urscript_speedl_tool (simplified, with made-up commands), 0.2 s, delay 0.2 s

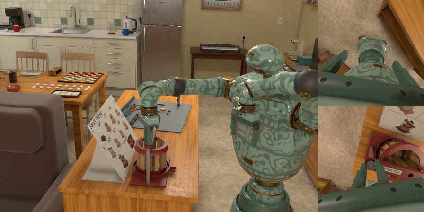R -35 617 1250, -1 100 -1, -41 0 91, 22. L 364 605 1271, 0 100 0, -52 0 86, 110. Base. Camera 832, 1 35 94, 100 -2 0

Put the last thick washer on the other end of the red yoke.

right: speedl(in_tool([0.000, 0.000, 0.006, 0.00, 0.00, 0.00]), a=5)
right: rq_move(255)
left: speedl(in_tool([0.000, 0.000, 0.000, 0.00, 0.00, 0.00]), a=5)
left: rq_move(0)
set_base([0.000, 0.000, 0.00])
